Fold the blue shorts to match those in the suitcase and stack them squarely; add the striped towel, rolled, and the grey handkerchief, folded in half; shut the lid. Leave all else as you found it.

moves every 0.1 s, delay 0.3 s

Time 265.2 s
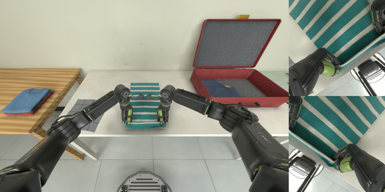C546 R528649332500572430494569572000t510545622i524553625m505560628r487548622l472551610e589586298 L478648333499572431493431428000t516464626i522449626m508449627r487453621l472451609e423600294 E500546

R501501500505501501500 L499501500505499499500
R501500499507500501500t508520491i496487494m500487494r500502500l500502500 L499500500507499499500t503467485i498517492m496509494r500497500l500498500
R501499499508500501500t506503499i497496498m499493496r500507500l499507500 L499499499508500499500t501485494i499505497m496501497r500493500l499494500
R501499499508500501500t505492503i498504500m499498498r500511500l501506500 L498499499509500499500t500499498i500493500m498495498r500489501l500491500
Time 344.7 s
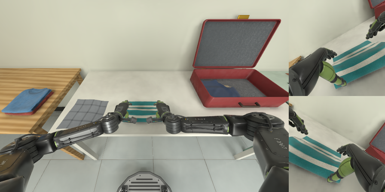C546 R521640347482592534501466594096t515491624i521602625m504602625r487603621l472601604e603584290 L477640347520592534499534406095t515508624i521397625m503398626r488397622l473402606e398600276 E500546

R500512505494500500500m500501500r501501500l500503498 L500512506494500500500t500501500m500499500r500498500
R500513505493500500500t500499500 L500514505493500500500i500495499
R500514505493500500500t500500501i500504499m500499500r500499500 L500514505492500500500t501500500i500499499m500500499r500501500
R500512506491500500500m500499500r500499500l499502499 L500512506491500500500m500501500
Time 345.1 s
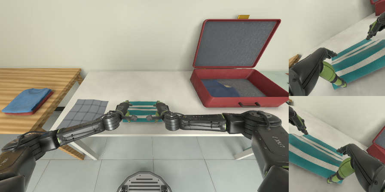C546 R521644349482594528501472596096t515489623i521600626m504605625r487605622l472602603e602584291 L477644349520594529499529404096t515511623i521399626m504395626r487395622l472397603e399599278 E500546

R500510506490500500500t500504501i500502499m499500500r500496500l499501500 L500509506490500500500t500497501i500502501m500504500r500504500l500502501
R500505505493500500500t500511503i500498501m500499501r500494500l499498501 L500505504493500500500i500502501m500503500
R501502502t500505501i500496500m500495500r500496500l500498501 L500501503t500495501i500505501m500505500r500504500l500502501
R501499501m500496500r500498500 L500500501t500486503i500508502m500502501r500506500l500504502
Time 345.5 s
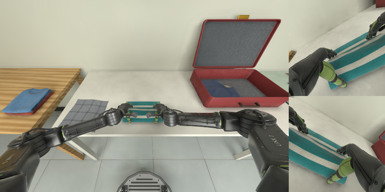C546 R521651351482597515501485599096t515489623i521603625m504605625r488605622l473601604e599583294 L477651352520597515500515401096t515511623i521396624m504395625r487395622l472396603e402598282 E500546

R500499501500500500500t500502500i500496500m500496500r500497500l500499500 L500500501t500472503i500514502m500506501l501504502
Rt500501500i500499500m500499500r500495500l500496502 L500500501500500501500t501460499i499520501m500509500r500504500l501504502
R500499501t500516502i500492502m500496500r500495500 Lt501467497i499516501
Rt501531501i500484502m500492500 L500499500t501479495i500512499m500507500r500504500l500503502
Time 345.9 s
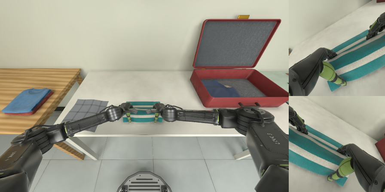C546 R522653352482598510501490599090t515495625i521599625m504601626r488600622l472599605e598583295 L477652353520597511500511401084t516501626i521403626m504400626r488401622l472401605e403598283 E500546

R500499500t501538498i500480501m500489500r500498500l500498501 L500498500t501481490i500520495m500521497r500509500l500507503
R500498500t501528495i500485499m500491500r500497500l500497501 L500498500t500495496i500512497m500515499r500507500
Rt501525490i500477495m500479498r500491500l500492502 L500498500t498511501i500503498r500510500l500509502
R501498500501500500500t500514493i500480495m500478498r500480500l500481502 L500498500t497531504i501485500m500489501r500500499l499500500
